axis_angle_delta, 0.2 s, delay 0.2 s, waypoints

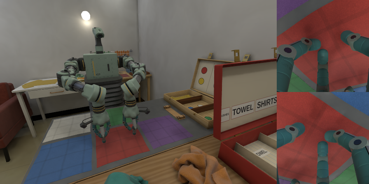R 641 -87 45, -2 0 -100, -100 0 2, 26, tips 0 -39 147, 10 6 147, -11 6 147. L 643 74 46, -2 0 -100, 100 -1 -2, 26, tips 0 39 147, 10 -6 147, -10 -6 147. Base. Camera 1228 -94 484, -88 32 -34, 36 93 -3

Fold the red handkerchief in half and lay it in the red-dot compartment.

right position: 0.1 0.1 -3.1; rotation: -0.19 -0.80 0.57 0.4; gripper: 2.6; thumb: 0.0 0.0 0.0; index: 0.0 0.0 0.1; middle: 0.1 0.0 0.0
left position: 0.0 0.0 -3.2; rotation: -0.12 0.13 0.98 0.3; gripper: 2.5; thumb: 0.0 0.0 0.0; index: 0.0 0.0 0.0; middle: 0.0 0.0 0.0
base: 0.0 0.0 0.0
